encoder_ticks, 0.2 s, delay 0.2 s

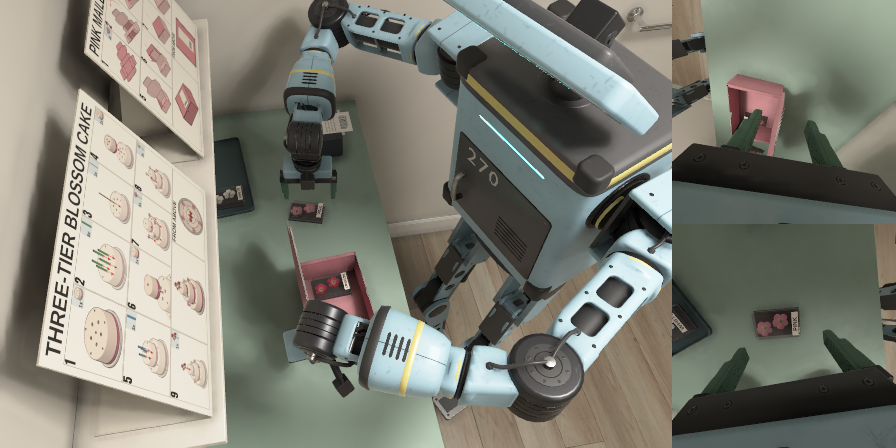R joints 80 69 -95 121 74 -78 -6, 332 -340 103, -3 -4 -100, -87 49 0, 104. L joints 98 20 -93 70 105 -80 -57, 531 69 233, -7 -25 -97, 96 -27 -1, 60. Torso joints 519. Base. Camera 687 412 1184, -28 -49 -83, -87 50 0
2958,2838,968,3426,2886,1156,1976,104,3166,2271,984,2840,3241,1142,1397,60,519,0,0,2048

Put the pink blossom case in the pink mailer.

2942,2866,981,3393,2905,1204,1999,110,3166,2271,984,2840,3241,1142,1397,60,519,0,0,2048
